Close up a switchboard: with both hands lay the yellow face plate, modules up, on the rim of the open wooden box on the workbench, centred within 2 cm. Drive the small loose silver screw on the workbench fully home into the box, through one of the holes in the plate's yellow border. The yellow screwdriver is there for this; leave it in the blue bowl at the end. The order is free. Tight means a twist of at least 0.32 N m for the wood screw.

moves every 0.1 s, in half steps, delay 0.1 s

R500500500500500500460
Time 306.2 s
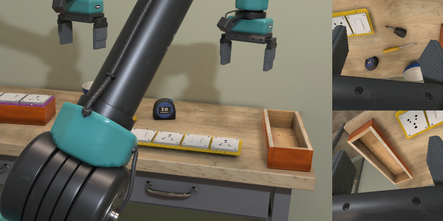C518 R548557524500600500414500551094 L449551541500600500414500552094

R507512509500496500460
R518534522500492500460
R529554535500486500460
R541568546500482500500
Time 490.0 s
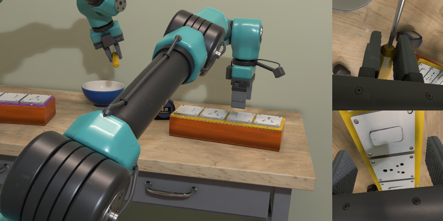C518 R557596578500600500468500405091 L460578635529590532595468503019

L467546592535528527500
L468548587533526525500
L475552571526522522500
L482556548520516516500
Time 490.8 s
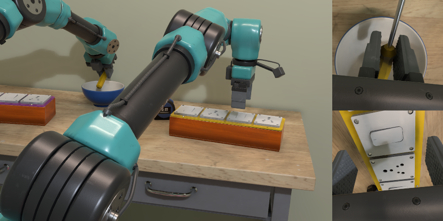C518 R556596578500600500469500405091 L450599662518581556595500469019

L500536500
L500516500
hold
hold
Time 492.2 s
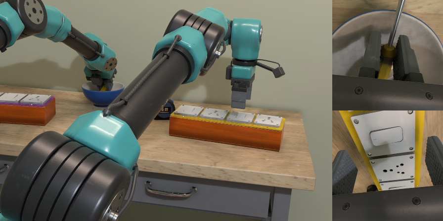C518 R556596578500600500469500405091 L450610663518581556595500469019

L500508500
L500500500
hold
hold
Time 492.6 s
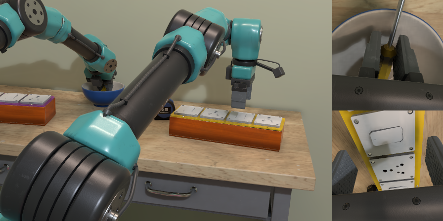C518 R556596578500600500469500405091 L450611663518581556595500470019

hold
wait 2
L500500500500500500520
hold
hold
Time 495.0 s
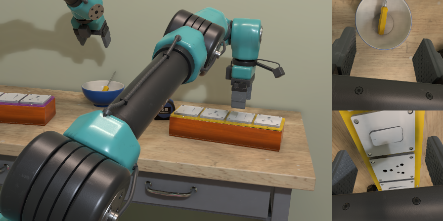C518 R556596578500600500469500405091 L443564642518581556595500470075

L497472488
L500488496
hold
L500500500
hold
R502514500
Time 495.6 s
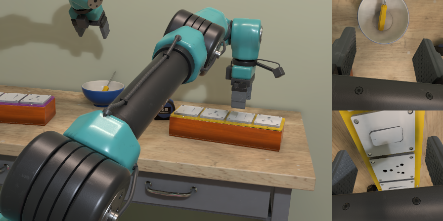C518 R556596578500600500469500405091 L442559640518581556595500470075

R502532500500502500500
R502540500
R502536500
R502532500
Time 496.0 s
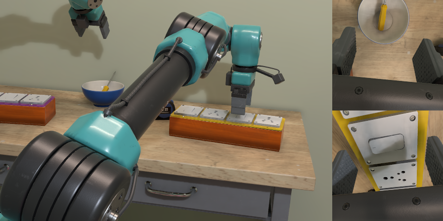C518 R557601578500600500468500405091 L442559640518581556595500470075

R500526500
R500518500
hold
hold
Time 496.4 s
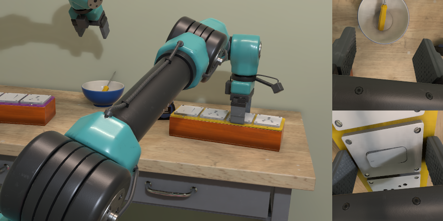C518 R557607578500600500468500405091 L442559640518581556595500470075

R500500500500500500460
R500500500500500500460
R500500500500500500460
R500500500500500500490
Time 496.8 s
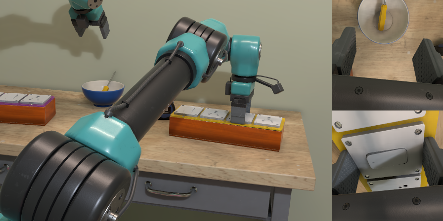C518 R557607578500600500468500405082 L442559640518581556595500470075

R500500500500500500490
R500500500500500500490
R502500498500502500500
R508500495500510500500
R513500491500516500500
R515500489500518500500
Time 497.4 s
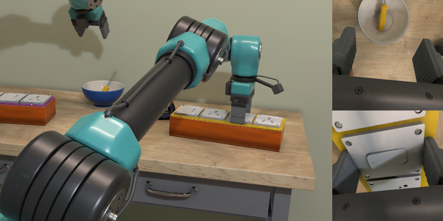C518 R557607578500600500466500406082 L442559640518581556595500470075

R515500489500520500500
R515500489500520500500
R515500487500518500500
R515500487500518500500
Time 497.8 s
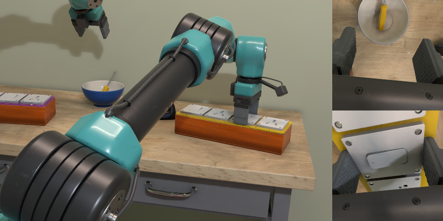C518 R561607575500600500453500412082 L442559640518581556595500470075

R515500489500518500500
R515500489500518500500
R515500489500520500500
R515500489500520500500
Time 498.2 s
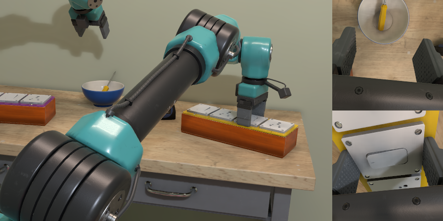C518 R564607573500600500442500419082 L442559640518581556595500470075

R513500489500518500500
R513500489500518500500
R513500489500518500500
R513500489500520500500
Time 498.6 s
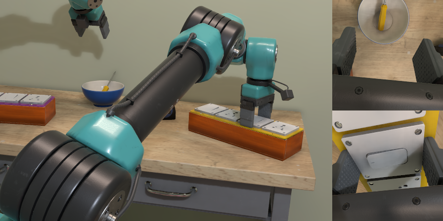C518 R567607570500600500432500427082 L442559640518581556595500470075

R513500489500520500500
R513500489500518500500
R513500489500518500500
R513500491500518500500
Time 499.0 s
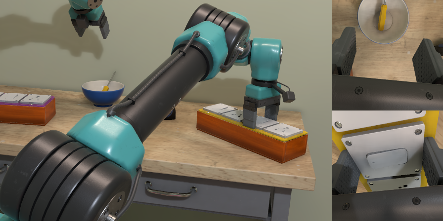C518 R569607568500600500422500437082 L442559640518581556595500470075

R513500491500518500500
R511500491500520500500
R511500491500518500500
hold
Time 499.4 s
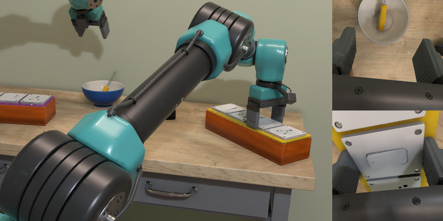C518 R572607565500600500414500448082 L442559640518581556595500470075

hold
hold
R506500495500508500500
R511500491500516500500
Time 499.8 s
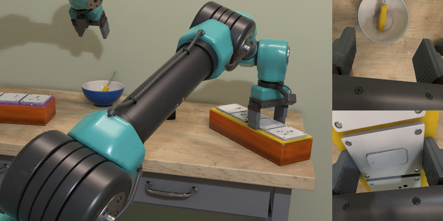C518 R573607565500600500413500452082 L442559640518581556595500470075

R513500491500520500500
R513500491500520500500
R513500491502520500500
R513500491502520500500
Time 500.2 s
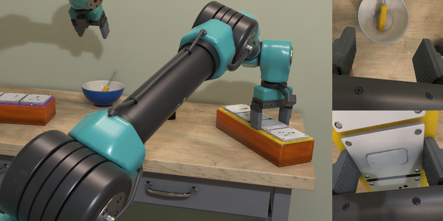C518 R575607563500600500407500462082 L442559640518581556595500470075

R511500493502520500500
R511500493502520500500
R511500493502518500500
R511500493502518500500
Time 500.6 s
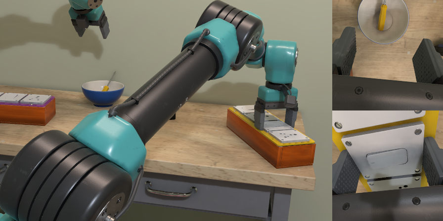C518 R578607561500600500403500475082 L442559640518581556595500470075

R511500493502520500500
R513500493502520500500
R511500493502518500500
R511500493502518500500
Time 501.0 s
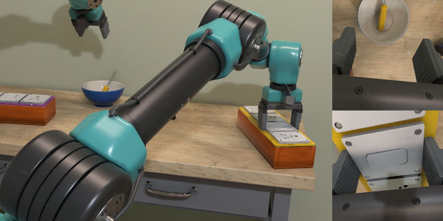C518 R580607559500600500401500489082 L442559640518581556595500470075

R511500493500520500500
R511500493500520500500
R512500495502520500500
R511500493502520500500
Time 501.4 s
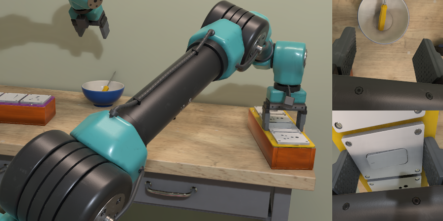C518 R583607557500600499400500501082 L442559640518581556595500470075

R512500495502518500500
R510500495502516500510
R506500497502510500500
hold
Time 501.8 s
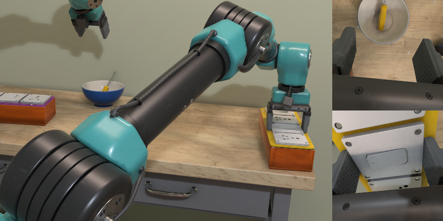C518 R585607556500600500401500514086 L442559640518581556595500470075

hold
R500500500
hold
R500496500
R500476500
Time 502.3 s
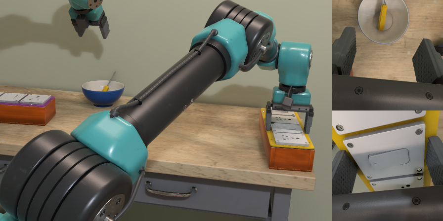C518 R585607556500600500401500516092 L442559640518581556595500470075

R498450498
R493430485
R483422469
R476418458
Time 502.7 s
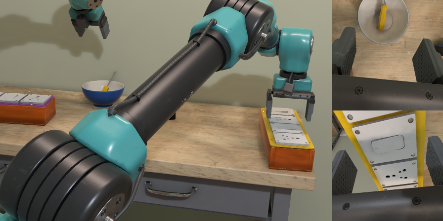C518 R584596554500600501401500516092 L442559640518581556595500470075

R471424452
R471426451
R474432454
R478446464
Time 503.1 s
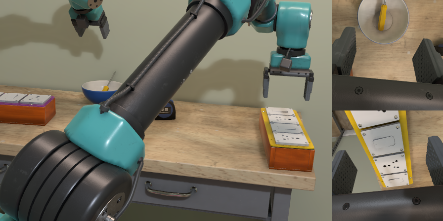C518 R578579543500600501401500516092 L442559640518581556595500470075

R486464475
R493482487
hold
hold
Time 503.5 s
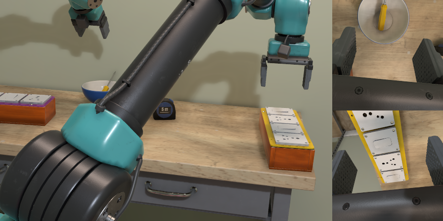C518 R575572539500600501401500516092 L442559640518581556595500470075

hold
hold
hold
hold
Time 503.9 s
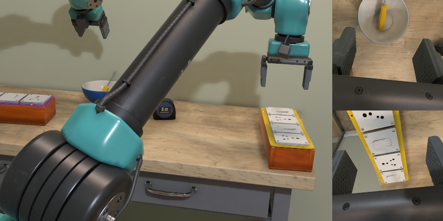C518 R575572539500600500401500516092 L442559640518581556595500470075

hold
hold
hold
hold
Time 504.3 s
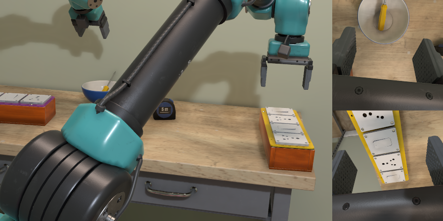C518 R575572539500600500401500516092 L442559640518581556595500470075

done
